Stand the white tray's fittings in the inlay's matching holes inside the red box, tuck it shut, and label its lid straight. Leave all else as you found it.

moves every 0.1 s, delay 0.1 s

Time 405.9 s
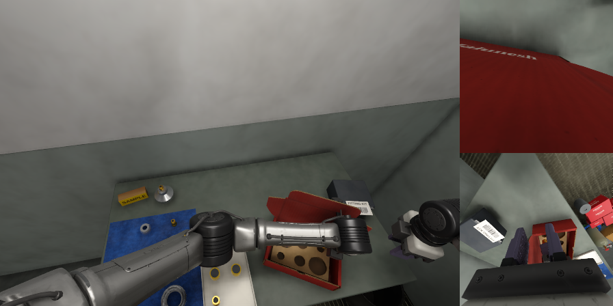C549 R612647299500600500466500406030e612587218 L578674310509597525594500466019e492626297

L499511500
hold
L500500501
hold
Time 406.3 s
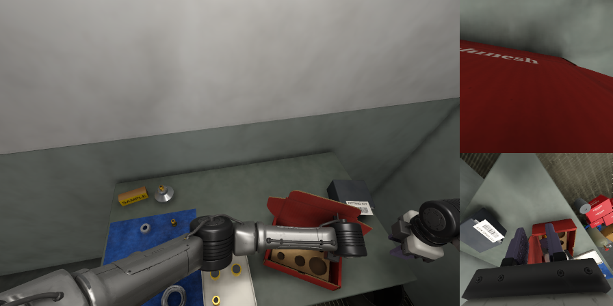C549 R612647299500600500466500406030e612587218 L577677310509596525594500466019e492627296

hold
L500503500
L500506500
L500509499
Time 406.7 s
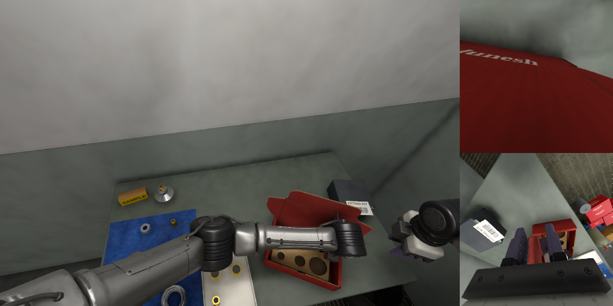C549 R612647299500600500466500406030e612587218 L577678310509596525594500466019e492628296

L501509499
L501507500
L500504500500500500510
L499502500500500500508e500498502
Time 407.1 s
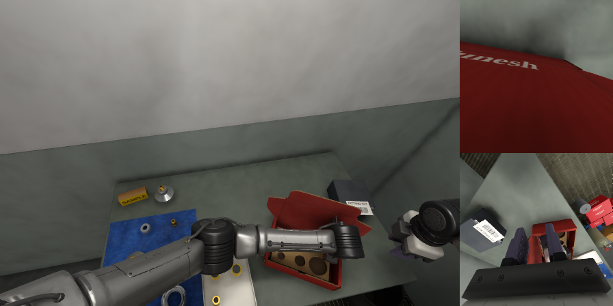C549 R612647299500600500466500406030e612587218 L578681310509596525594500466019e492628294

L500501500
hold
hold
L500500500
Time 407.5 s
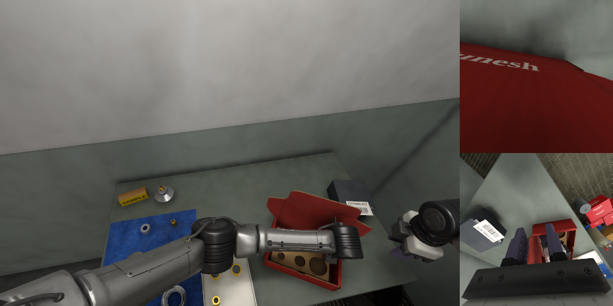C549 R612647299500600500466500406030e612587218 L578682310509596525594500466027e492628295

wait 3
L500493500
L498485499500500500524
L490476498
L479472495499500500500
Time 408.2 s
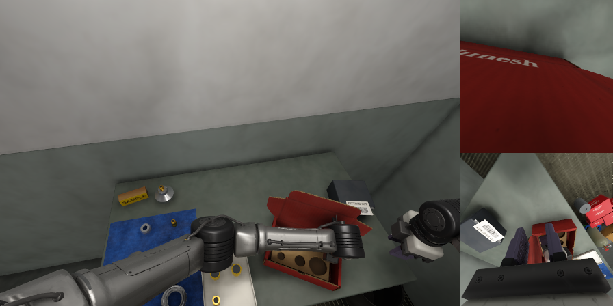C549 R612647299500600500466500406030e612587218 L577677310509596525594500466027e490628297

L465480492499500501500
L455491490499500501500
L450497488e456516515
L449497488498500501500e455513513
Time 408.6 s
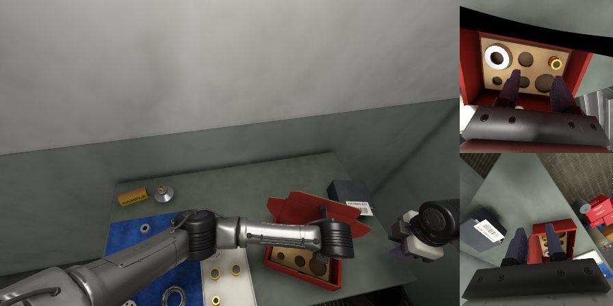C549 R612647299500600500466500406030e612587218 L562670306509597524594500466051e474633304

L449496488e456512510
L449496488e456510507
L449498487499499501500e456509506
L449499488
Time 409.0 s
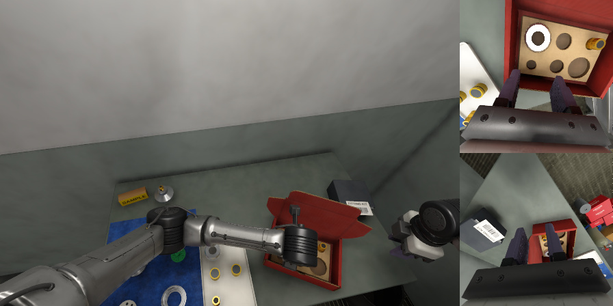C549 R612647299500600500466500406030e612587218 L540668301509597523594500466051e455638308

L450505488498500501500
L451511488
L454518489499500501500
L459521490499500501500
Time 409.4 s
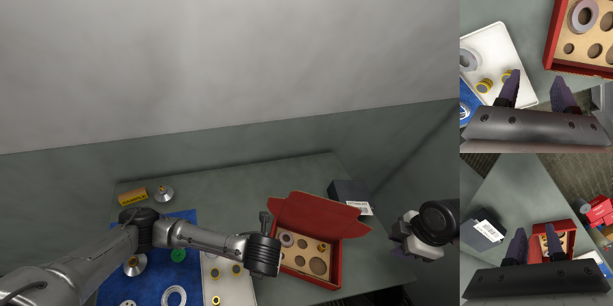C549 R612647299500600500466500406030e612587218 L519670296508597521594499466051e435640307

L470517493499500501500
L482511495
L492505498
hold
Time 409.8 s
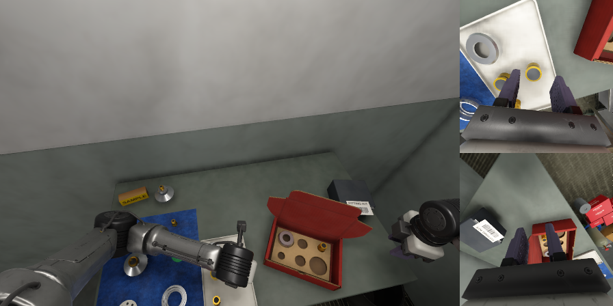C549 R612647299500600500466500406030e612587218 L508676293507598520594500466051e426641305

hold
hold
L500505501500500500492
L500510502
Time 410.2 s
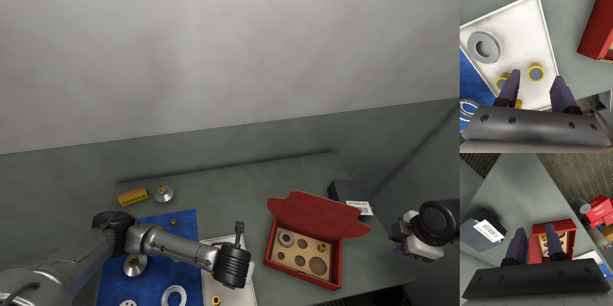C549 R612647299500600500466500406030e612587218 L507677293507598520594500466051e426641305

L500516502
L500518501e498501498
L500513500
L500506501500500500476
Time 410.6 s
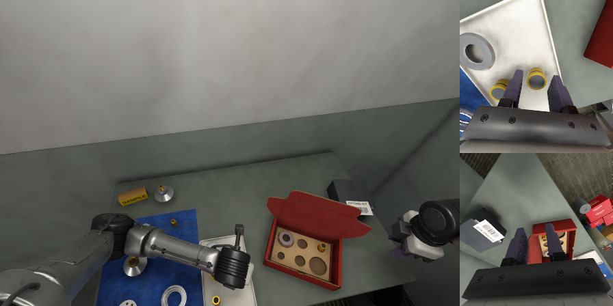C549 R612647299500600500466500406030e612587218 L507684294507598520594500466043e425642304

L500503500
L500502500
hold
hold
L500494500
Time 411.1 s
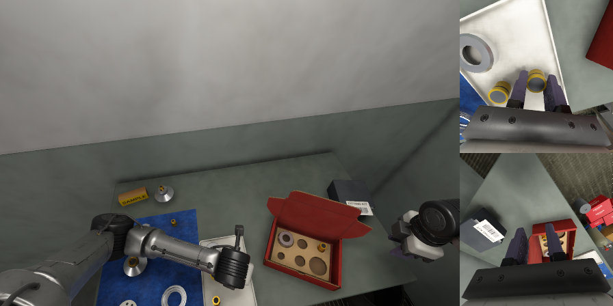C549 R612647299500600500466500406030e612587218 L507684294507598520594500466029e425642304

L502486500
L511474504
L521467508
L532467512
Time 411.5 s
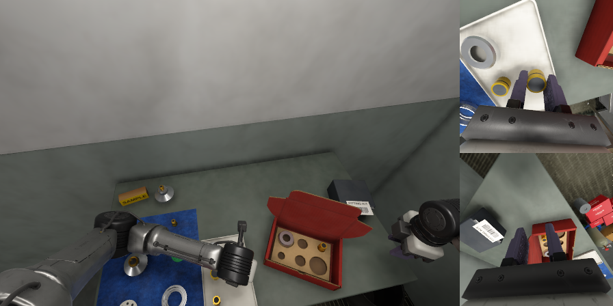C549 R612647299500600500466500406030e612587218 L512675295507598520594500466029e430640307

L539473514
L543482515e543492508
L546490516e543491506
L548496517e543491501
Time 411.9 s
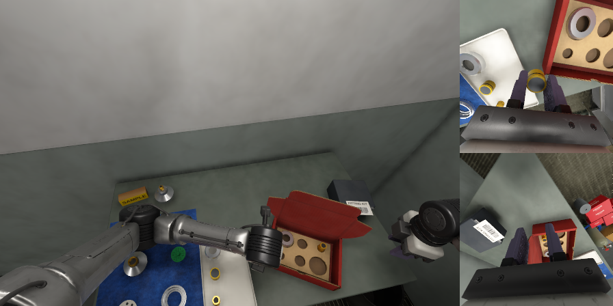C549 R612647299500600500466500406030e612587218 L530666302506598520594501466029e448637310

L549499517e542491498
L548501517e542489497
L548502517
L546504517
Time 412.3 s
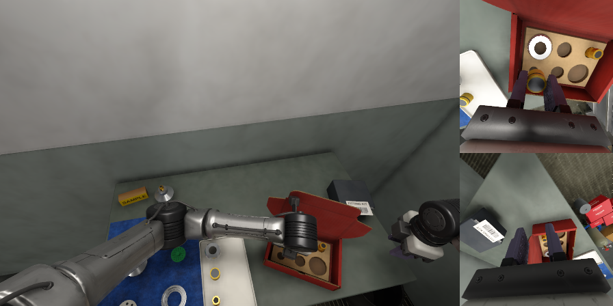C549 R612647299500600500466500406030e612587218 L550667309506598519594501466029e467633308

L542509515
L527519510
L512528505
L502527502
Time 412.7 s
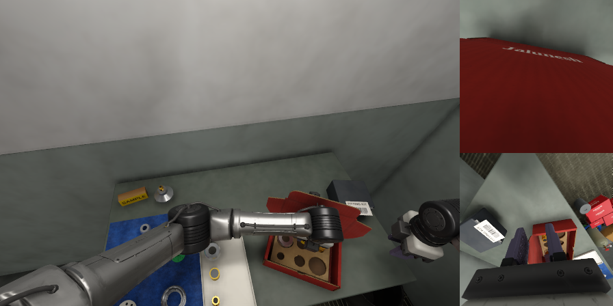C549 R612647299500600500466500406030e612587218 L563674314507598520594500466029e478631304

L500520500
L500511500
hold
hold
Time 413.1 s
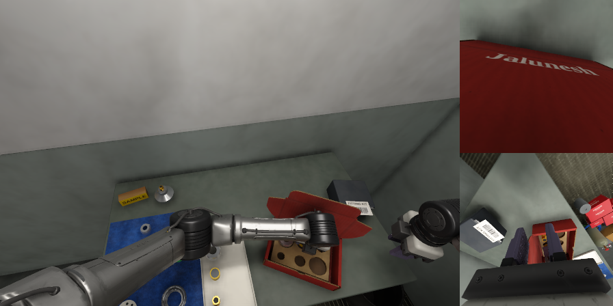C549 R612647299500600500466500406030e612587218 L563679314507598520594500466029e478632303

hold
L499503499
L499506499
L499509499
L500509499
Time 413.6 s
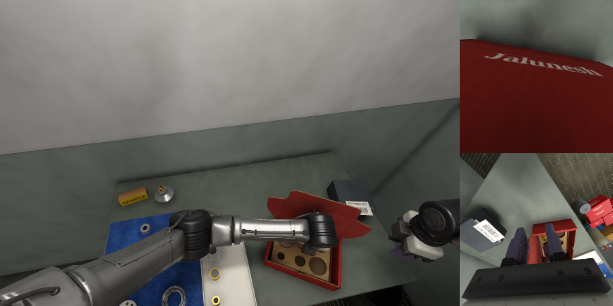C549 R612647299500600500466500406030e612587218 L563681314507598520594500466029e478633302

L500507500
L500505500500500500510
L500503500500500500508
hold
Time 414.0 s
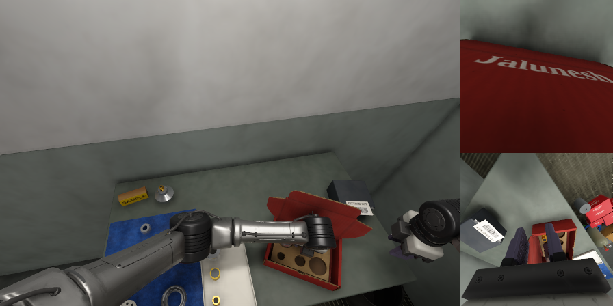C549 R612647299500600500466500406030e612587218 L563684314507598520594500466029e478633301

hold
hold
hold
hold
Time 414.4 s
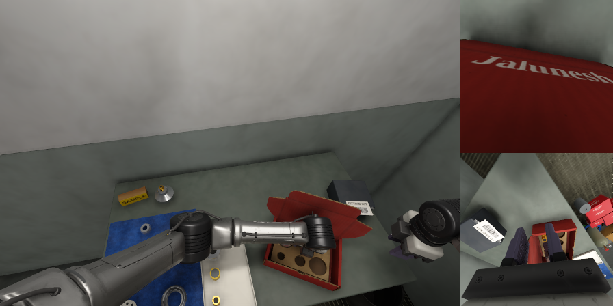C549 R612647299500600500466500406030e612587218 L563684314507598520594500466037e478634301

hold
L500492500
L499483500500500500534e498495508
L493472500499500500500e492493513
L483465500
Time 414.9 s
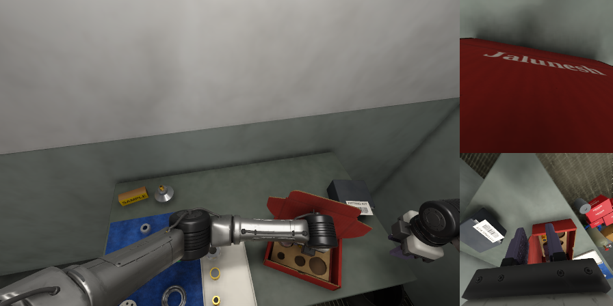C549 R612647299500600500466500406030e612587218 L562677313507598519594500466037e476632304

L468472498498500501500
L454486496496500502500
L446493496495500502500
L446494496496500502500
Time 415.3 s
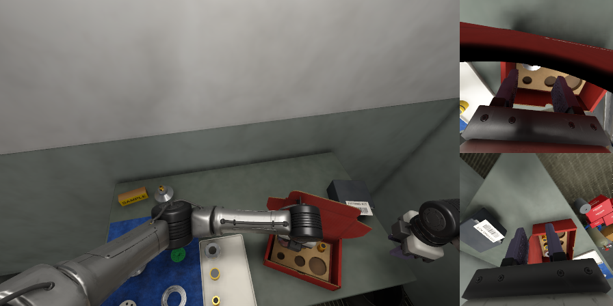C549 R612647299500600500466500406030e612587218 L544668312506599515594500466065e461634310

L447495496496500502500
L446498496496500502500e450502507
L446505496496499502500e449500505
L447511496495499502500
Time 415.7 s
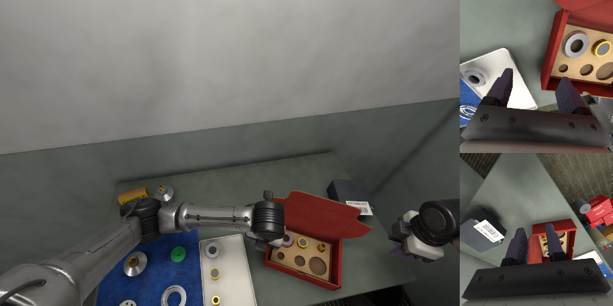C549 R612647299500600500466500406030e612587218 L522667310504599510594500466071e440635313

L448515496495500502500
L449516496496500502500
L450517496496500502500
L453515496496500502500
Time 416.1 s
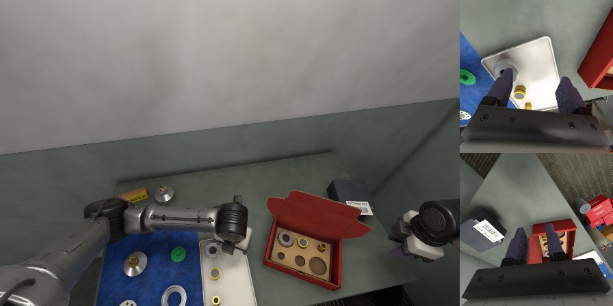C549 R612647299500600500466500406030e612587218 L500674309501600503594500466071e418634311

L465511497497500501500
L478507498
L490504500
hold
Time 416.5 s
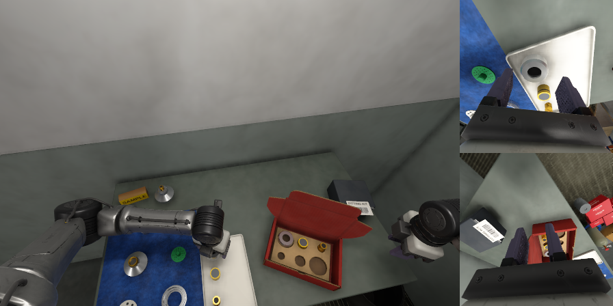C549 R612647299500600500466500406030e612587218 L489677308501600501594500466071e407631309

hold
hold
L500505500499500501492
L500510500
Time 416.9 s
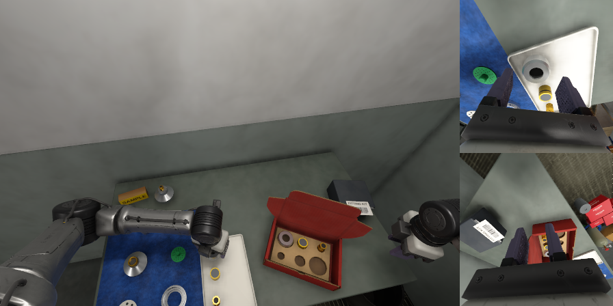C549 R612647299500600500466500406030e612587218 L489678308500600500594500466071e407631309

L500516500500500500500
L500518500
L499514499
L500507500500500500475
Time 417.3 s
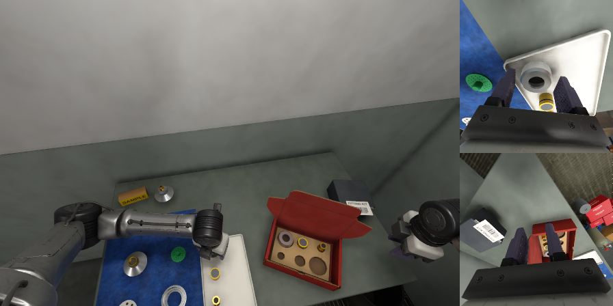C549 R612647299500600500466500406030e612587218 L488685308500600500594500466063e407633307

hold
L500501500
L500501500
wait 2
L500492500
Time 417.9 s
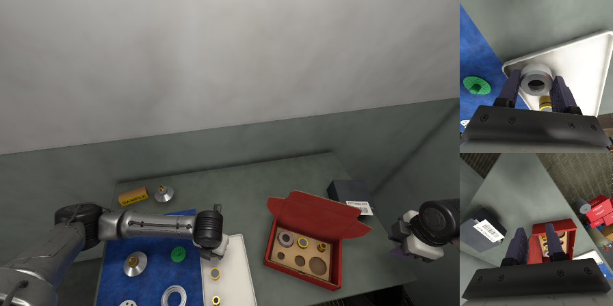C549 R612647299500600500466500406030e612587218 L489685308500600500594500466051e407633307

L504483499
L519476498
L536473496
L548475494
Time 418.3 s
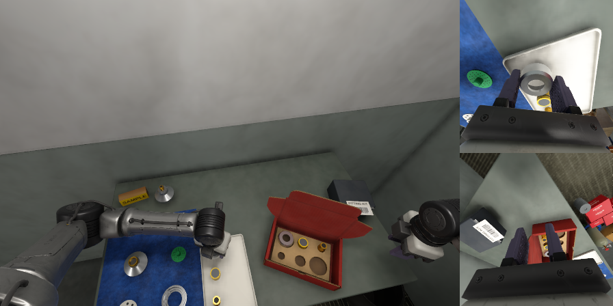C549 R612647299500600500466500406030e612587218 L494678307500600500594500466051e415634309

L552479493e554507507
L553482492
L553483493e556497507
L554485493e556490508
